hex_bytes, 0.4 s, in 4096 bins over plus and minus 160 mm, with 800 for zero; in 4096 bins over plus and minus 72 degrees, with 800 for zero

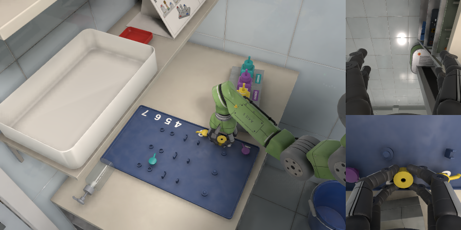R 119 1012 706, 0 100 0, -89 0 45, 12, tips 19 -14 146, 18 14 146, -18 15 146, -18 -15 146. L -259 830 108, 0 100 0, 51 0 86, 126, tips 18 74 147, 18 -74 147, -18 -74 147, -18 74 147. Base. Camera 1873, -5 77 64, 100 7 0

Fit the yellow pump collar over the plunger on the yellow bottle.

7A17E66097FF7FE6FDFFF800800800800800800800800800800800800800800800800800800000800800800800800800800800800800800800800800800
